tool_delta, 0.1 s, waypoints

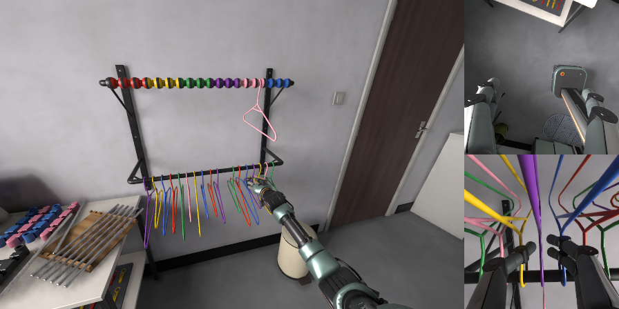R 115 474 762, -23 17 96, -97 0 -24, 16, tips 0 -17 145, 12 16 147, -12 16 146. L -494 289 -36, 0 100 0, 87 0 50, 126, tips 0 75 145, 12 -74 147, -12 -74 147. Base. Head -30 23. Camera 642, 0 39 92, 100 0 0

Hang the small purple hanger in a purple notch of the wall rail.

R499498516500500500489t500505500i500495500m500495500 L500500500500500500500 B500500500 E501500
